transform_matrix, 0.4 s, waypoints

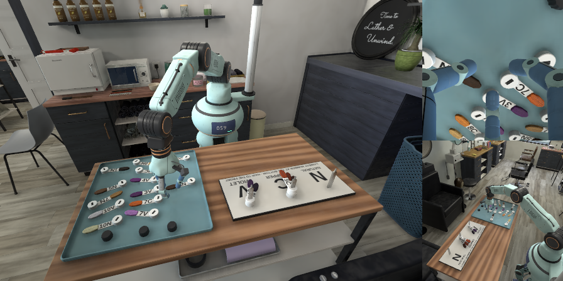R 576 -330 64, 0 1 -100, 20 -98 -1, 44, tips 0 -30 147, 26 15 147, -26 15 147. Base. Camera 1097 -277 567, -83 16 -53, 21 98 -3
matrix: 0.979 0.205 -0.003 0.576 0.205 -0.979 0.006 -0.330 -0.001 -0.006 -1.000 0.064; gripper: 0.044; thumb: 0.000 -0.030 0.147; index: 0.026 0.015 0.147; middle: -0.026 0.015 0.147
base: 0.000 0.000 0.000

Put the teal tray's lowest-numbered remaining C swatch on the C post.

matrix: 0.938 0.347 0.004 0.567 0.347 -0.938 0.003 -0.375 0.004 -0.002 -1.000 0.047; gripper: 0.045; middle: -0.026 0.016 0.146
